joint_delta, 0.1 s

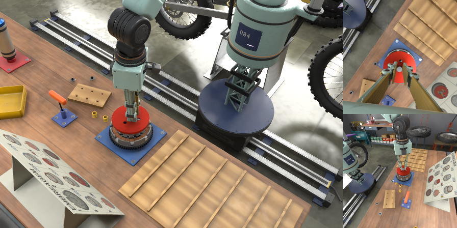R joints 2 51 84 0 45 58, 925 -38 134, 0 0 -100, 87 50 0, 21. Torso joints 167. Base. Camera 1454 472 960, -55 -37 -75, -61 79 6

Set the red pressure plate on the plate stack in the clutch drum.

R500500501501498499495 B500500500
